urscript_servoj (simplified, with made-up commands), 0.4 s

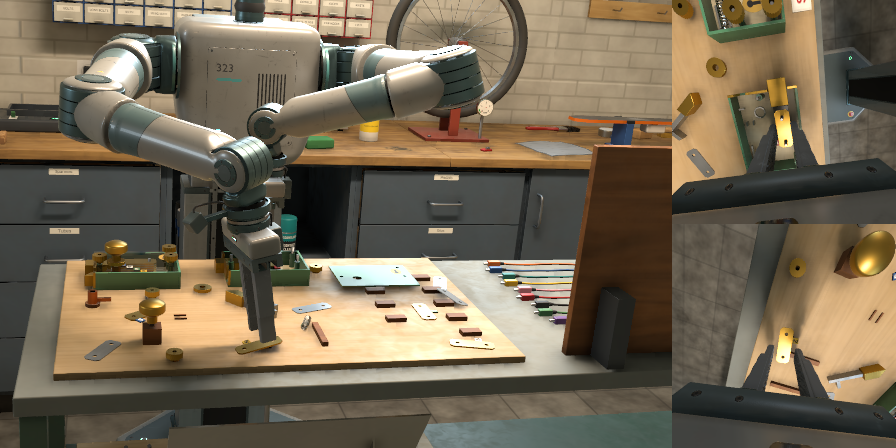R joints 87 15 -93 59 -82 80 122, 754 -63 928, -3 17 -99, -98 -20 -1, 38. L joints 99 12 -109 125 -93 71 22, 408 -7 918, 0 0 -100, -100 0 0, 25. Torso joints 720. Base. Camera 2021 -291 1481, -93 24 -28, 23 97 7
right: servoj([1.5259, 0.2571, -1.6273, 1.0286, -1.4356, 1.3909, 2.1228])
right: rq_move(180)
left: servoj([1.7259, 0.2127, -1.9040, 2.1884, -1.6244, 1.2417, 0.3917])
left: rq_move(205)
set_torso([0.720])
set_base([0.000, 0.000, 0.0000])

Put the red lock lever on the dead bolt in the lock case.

left: servoj([1.7120, 0.2121, -1.9142, 2.1869, -1.6446, 1.2370, 0.3960])
left: rq_move(225)
set_base([0.000, 0.000, -0.0002])
